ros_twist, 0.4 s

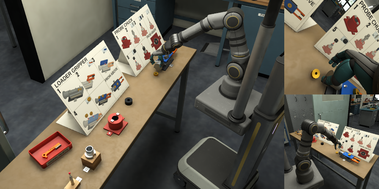R 483 162 80, 0 -1 -100, 99 17 0, 40, tips 13 13 104, 18 65 105, 3 65 105. Base. Camera -399 1173 1048, 52 -53 -67, -71 -71 1

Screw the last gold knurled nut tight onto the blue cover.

twist: {linear: {x: 0.000, y: 0.006, z: -0.062}, angular: {x: -0.01, y: -0.01, z: 0.18}}
gripper: {position: 0.040}
thumb: {thumb_x: 0.000, thumb_y: 0.000, thumb_z: 0.000}
index: {index_x: 0.000, index_y: 0.000, index_z: 0.000}
middle: {middle_x: 0.000, middle_y: 0.000, middle_z: 0.000}
cmd_vel: {linear: {x: 0.000, y: 0.000}, angular: {z: 0.000}}
